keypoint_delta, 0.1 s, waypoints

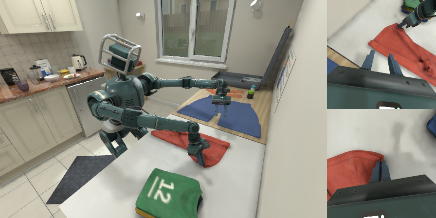R 182 643 541, 26 93 -27, -72 0 -69, 4. L 345 498 787, -15 72 -68, -98 0 21, 39. Base. Camera 1460, -2 49 87, 100 3 0

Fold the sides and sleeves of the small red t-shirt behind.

R508474499503501505497501498 L500500500501501499501501500 B500500500
